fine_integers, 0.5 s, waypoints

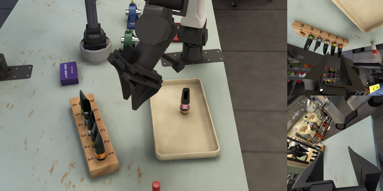R 278 -365 122, 85 47 -25, 24 -76 -61, 75. L 371 88 126, 26 -60 -76, 91 42 -2, 37. Camera 972 61 681, -74 7 -67, 11 99 -2
27836,-36540,12224,-20487,1803,-13207,7500,37060,8846,12575,13418,21115,-5181,3742

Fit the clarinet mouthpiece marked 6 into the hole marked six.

27834,-36535,12222,-20487,1803,-13206,7500,27768,24164,11952,6706,23880,-2417,4346
